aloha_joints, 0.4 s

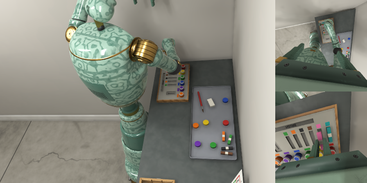R joints 32 8 -47 68 60 -104 -43, 436 -97 71, -1 0 -100, 91 40 -1, 13. L joints 134 2 -95 78 -87 118 -143, 345 -47 637, 0 0 -100, 0 -100 0, 110. Torso joints 522. Base. Camera -741 -917 1390, 48 51 -72, 53 -82 -23
[2.346, 0.038, -1.654, 1.366, -1.519, 2.063, -2.501, 1.00, 0.563, 0.142, -0.822, 1.188, 1.055, -1.814, -0.748, 0.12, 0.522, 0.000, 0.000, 0.000]

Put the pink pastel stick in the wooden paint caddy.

[2.346, 0.038, -1.654, 1.366, -1.519, 2.063, -2.501, 1.00, 0.561, 0.127, -0.845, 1.102, 1.004, -1.697, -0.823, 0.07, 0.522, 0.000, 0.000, 0.000]
